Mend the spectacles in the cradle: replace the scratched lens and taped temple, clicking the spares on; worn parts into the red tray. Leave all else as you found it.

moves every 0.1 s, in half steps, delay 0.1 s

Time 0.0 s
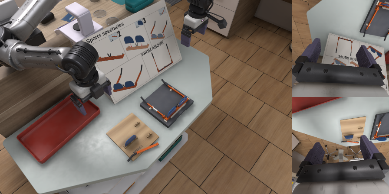C553 R456646358500600500569500573094e383616393 L545648437500600500431500427094e592609504

hold
R500496500 L500496500
R500486500e500484500 L500484500e500484500
R500470500e500468500 L500470500e500468500
R500456500e500456500 L500456498e500456500
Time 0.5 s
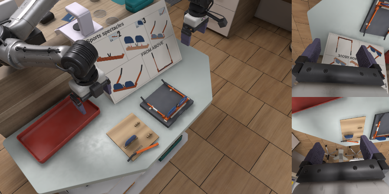C553 R456644358500600500569500573094e384615392 L545645437500600500431500427094e592608504

R500446500e502454498 L500448500e500452500
R500446500e502452498 L500446500e500452500
R500452500e500454500 L502450500e500452500
R500454500e500454500 L500454500e500454500
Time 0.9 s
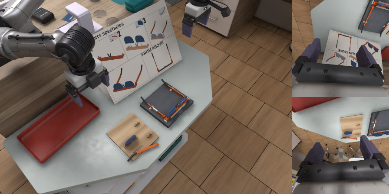C553 R456633358500600500569500573094e384606392 L545635437500600500431500427094e592599504

R500454500e500454500 L500454500e500454500
R500454500e500454500 L500454500e500454500
R500456500e500454500 L500456500e500454500
R500456500e500454500 L500456500e500454500
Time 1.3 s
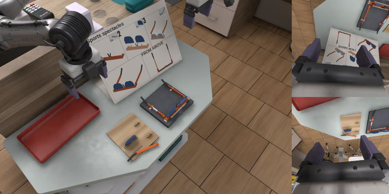C553 R456622358500600500569500573094e384594392 L545624437500600500431500427094e592586504

R500460500e500456500 L500460500e500458500
R500470500e500462502 L500470500e500464502
L500486500
hold
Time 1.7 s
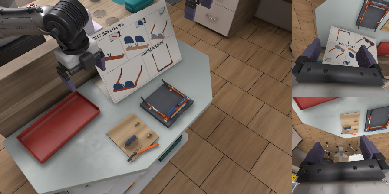C553 R456616358500600500569500573094e383586393 L545617437500600500431500427094e592579504

hold
hold
hold
L500500500
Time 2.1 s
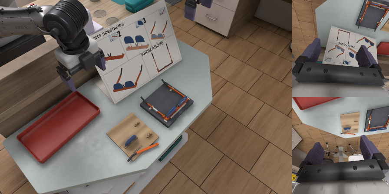C553 R456616358500600500569500573094e383587393 L545618437500600500431500427094e592579504

B505500494
B515500484
B528500471
B539500459
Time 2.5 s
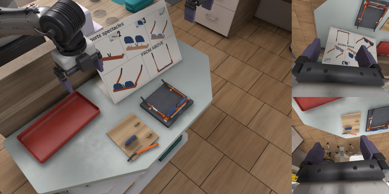C553 R453616356500600500571500571094e383587393 L545618433500600500429500429094e593579500

B549502448
B557504440
B564507434
B566510431
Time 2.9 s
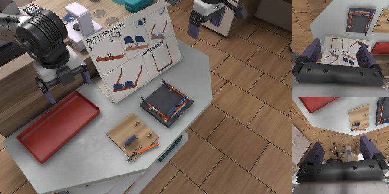C553 R445616346500600500581500559094e380586393 L547618407500600500419500441094e604579469

B566514430
B564517432
B559518436
B551518443
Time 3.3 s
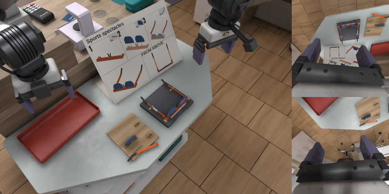C553 R435616337500600500591500542094e381586396 L548618376500600500409500458094e615579426

B542518451
B532516462
B521511474
B510505488
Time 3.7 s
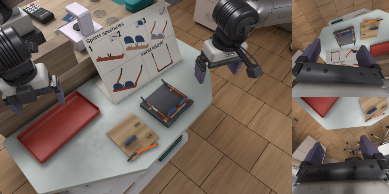C553 R430616335500600500596500529094e384587401 L547618359500600500404500471094e620579396

hold
hold
hold
hold
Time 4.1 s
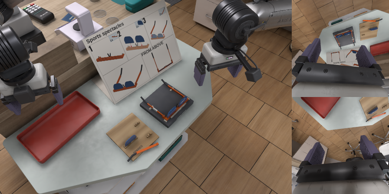C553 R429616335500600500596500528094e385587401 L546618358500600500404500472094e620579392

hold
hold
R518510510500490500460e498494500
R538522518500478500460e498492498
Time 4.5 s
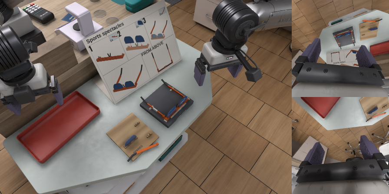C553 R429616335500600500596500528094e384587401 L547618358500600500404500472094e620579392

R556532528500470500460e504508496
R564538532500466500500e512524492
R568540534500462500500e518536490
R566540534500462500460e522542490
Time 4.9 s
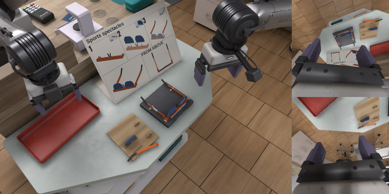C553 R441623341499600500587501549083e386588400 L547618358500600500404500472094e620579392

R566540534500462498460
R568540534502462498460
R568540534502462500461
R568540534500462500500
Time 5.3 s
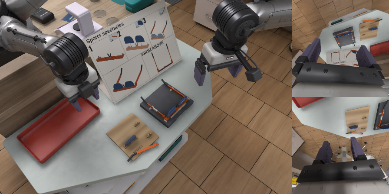C553 R455632348500600500570500571047e391597398 L547618358500600500404500472094e620579392

R568538534500462500500
R566538534500462500500
R568540534500462498500
R568540534500462498500
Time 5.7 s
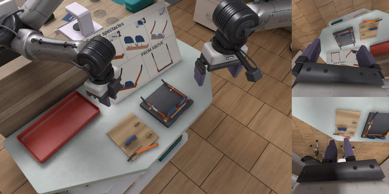C553 R470640355500600500548500588021e398606395 L547618358500600500404500472094e620579392

R568540534500462500500
R566540534500462500500
R568540534500462500500
R566540534500462500500
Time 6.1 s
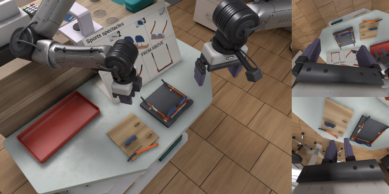C553 R486649363500600500518500598021e410617391 L547618358500600500404500472094e620579392

R568540534500462500500
R566538534500464500500
R566538534500464500500
R566540534500462500500
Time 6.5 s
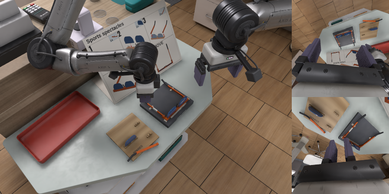C553 R498657369499600500495500600021e419623390 L547618358500600500404500472094e620579392

R568540534502462500500
R568540534502462498500
R568538534500462498500
R566540534500462500500
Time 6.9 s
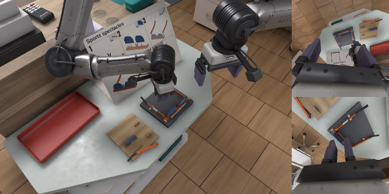C553 R512665376500600501467499595021e431629388 L547618358500600500404500472094e620579392

R568538534500462500500
R568538534500462500500
R566540534500464500500
R560542530500466500500
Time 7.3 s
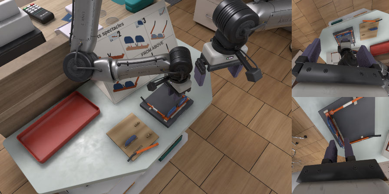C553 R528675384499600501440499580021e447634387 L547618358500600500404500472094e620579392

R544538522500472498500
R526532514500478498500
R508520506500488500500
hold
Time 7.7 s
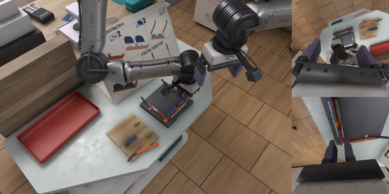C553 R534681387499600501428499570021e453635387 L547618358500600500404500472094e620579392

R500500500
hold
R500502500500500500494
R500516500
R500530500
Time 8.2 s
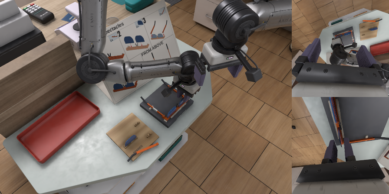C553 R535683387499600500428499569021e453635387 L547618358500600500404500472094e620579392

R498534500
R500528500
R500518500
R500506500
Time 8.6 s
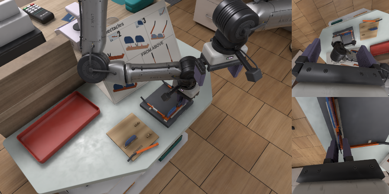C553 R534688388499600501428499569015e453636388 L547618358500600500404500472094e620579392

hold
R498500500500500500485
R500500500
hold
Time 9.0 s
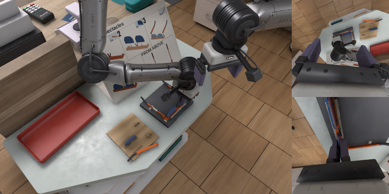C553 R534689388499600501428499569002e453636388 L547618358500600500404500472094e620579392

hold
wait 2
R500500500500494500500
R500500500500488500500
R500498498
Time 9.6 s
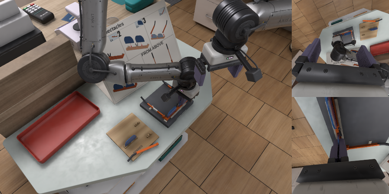C553 R534689388499600501427499568002e453636388 L547618358500600500404500472094e620579392

hold
R500496498
R500494498
hold
hold
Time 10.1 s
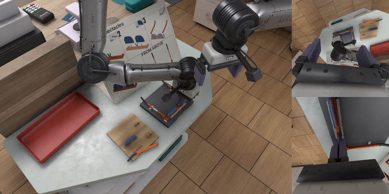C553 R534688388499600501425499567002e453636388 L547618358500600500404500472094e620579392

hold
R500496500500502500500
R500494500500506500500
R500494500500506500500
R500492500500504500500
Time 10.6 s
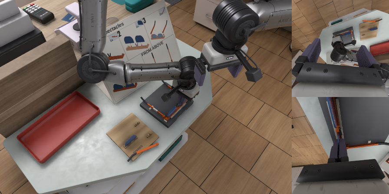C553 R534687388499600501427499568002e453636388 L547618358500600500404500472094e620579392

R500486500
R500484500
R500490500
R500496500
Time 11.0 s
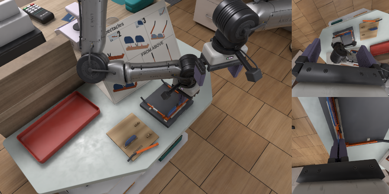C553 R534685388499600501428499569002e453636388 L547618358500600500404500472094e620579392

hold
hold
R498470500
R490444500
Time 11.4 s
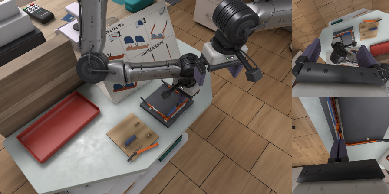C553 R534684388499600501428499569002e453636387 L547618358500600500404500472094e620579392

R460442496502500504500
R424460496506500506500
R398482496510500508500
R388498496510502510500e406476512
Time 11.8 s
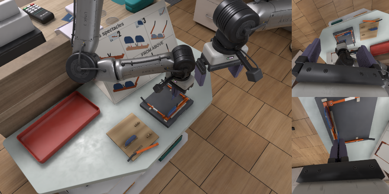C553 R524673387497600503428496569002e446632385 L547618358500600500404500472094e620579392

R388506496510502512500
R388508496510500512500
R388508496510500510500
R388506496510500510500
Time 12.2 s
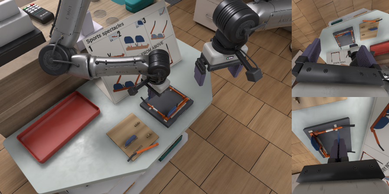C553 R500675386489599511429485569002e426626388 L547618358500600500404500472094e620579392

R388506496510500510500
R388506496510502512500
R388506494510502512500
R390506494510500510500
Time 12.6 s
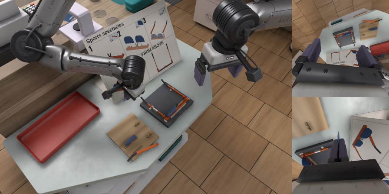C553 R477676386482597518431475568002e408616392 L547618358500600500404500472094e620579392

R388506494510500510500
R388506496510500510500
R388506496510502510500
R388506496510502510500
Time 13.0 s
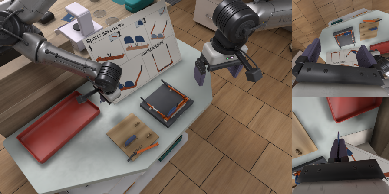C553 R453677385475594525433465566002e395603396 L547618358500600500404500472094e620579392

R388506496510500510500
R392508494510500510500
R402524496508500510500
R420544496506500508500
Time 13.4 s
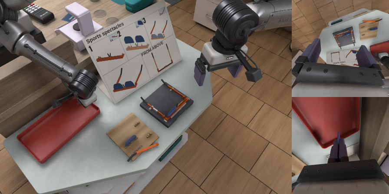C553 R430679384469590532437456564002e387591401 L546618358500600500404500472094e620579392

R452558498
R480562500
R496552500
R500536500
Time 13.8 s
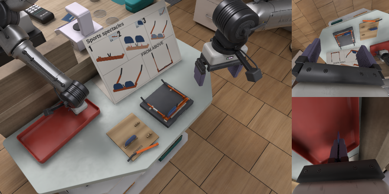C553 R421691384467588534438453563002e387593402 L547618358500600500404500472094e620579392

R502518500
R500506500
hold
hold
R500500500500500500519
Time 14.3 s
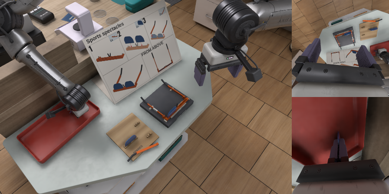C553 R421694384467588533438453563002e388597402 L547618358500600500404500472094e620579392

hold
hold
hold
hold
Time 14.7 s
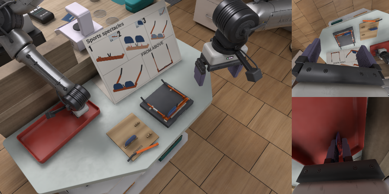C553 R421694384467588533438453563018e388597402 L547618358500600500404500472094e620579392

hold
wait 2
R508474492
R518450482
R538440468496502496500
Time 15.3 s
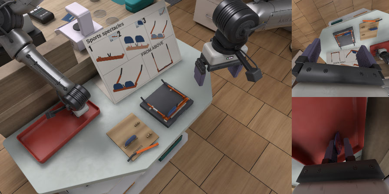C553 R422693383467588533438453563021e388596402 L547618358500600500404500472094e620579392

R558446458494502494500
R578466452490500490500
R588488448486500486500
R592500444484502484500
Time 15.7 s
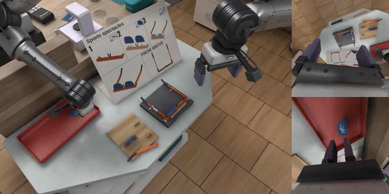C553 R433682375471591530436459565021e389595399 L546618358500600500404500472094e620579392

R592502446484502484500
R592502444484502484500
R592502444482502484500
R592500444482502484500
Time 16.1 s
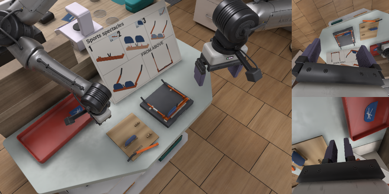C553 R452682363482596519433474570021e397603393 L547618358500600500404500472094e620579392

R592500446484502484500
R590500446484500484500
R586502450484500484500
R566510462486502488500
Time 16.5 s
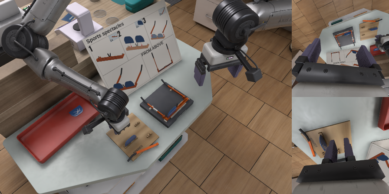C553 R471682352493599507432490573021e407611388 L547618358500600500404500472094e620579392

R540516476490502492500
R518512488
hold
hold
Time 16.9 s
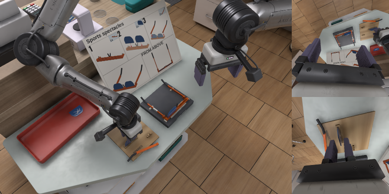C553 R481684346499600500432499574021e414615385 L547618358500600500404500472094e620579392

R498500500500500498500
hold
hold
R502514502500496500495
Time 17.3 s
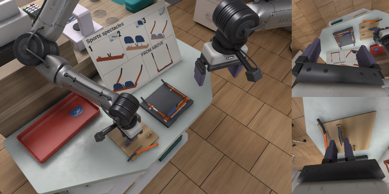C553 R481684346500600500432500574021e414615386 L547618358500600500404500472094e620579392

R502528502500494500500
R502532502
R500526500
R500522500
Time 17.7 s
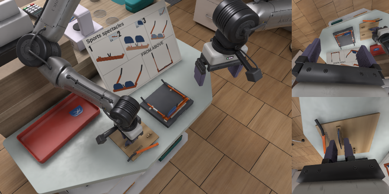C553 R481689346500600500430500572019e415617386 L547618358500600500404500472094e620579392

R500520500
R500514500
hold
hold
